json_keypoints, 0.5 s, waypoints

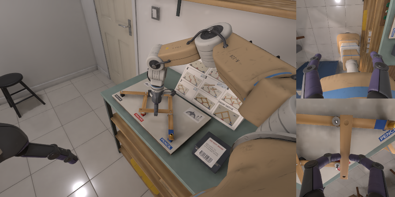R 446 -416 83, 0 0 -100, -72 70 0, 18, tips 0 -19 131, 0 15 131. L 283 48 350, -1 0 -100, 0 -100 0, 126, tips 0 75 146, 0 -74 147. Base. Head -40 42. Camera 82 -56 636, 57 -48 -67, -64 -77 0
{"right": {"points": [446.3, -416.1, 203.0, 459.6, -429.4, 83.0, 432.6, -403.2, 83.0], "thumb": [0.0, -19.1, 130.9], "index": [0.0, 15.1, 130.9]}, "left": {"points": [284.5, 47.6, 470.1, 283.6, -25.0, 349.8, 283.3, 121.1, 350.3], "thumb": [0.0, 74.5, 146.0], "index": [0.0, -74.0, 146.6]}, "base": [0.0, 0.0, 0.000], "head": [-0.700, 0.735]}

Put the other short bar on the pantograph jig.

{"right": {"points": [452.9, -426.6, 202.0, 460.9, -434.8, 82.0, 444.4, -418.8, 82.0], "thumb": [0.0, -14.0, 128.2], "index": [0.0, 8.1, 127.9]}, "left": {"points": [284.6, 47.7, 470.1, 283.7, -25.0, 349.8, 283.3, 121.1, 350.3]}, "head": [-0.698, 0.735]}
